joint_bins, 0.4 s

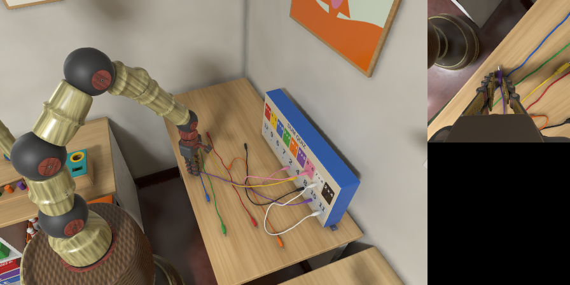R joints -18 10 34 104 0 31 -107, 492 153 25, 1 0 -100, 82 57 1, 20. Torso joints 72. Camera 242 -584 989, 29 62 -72, 88 -48 -6

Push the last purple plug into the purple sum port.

132 130 129 127 138 127 116 0 128
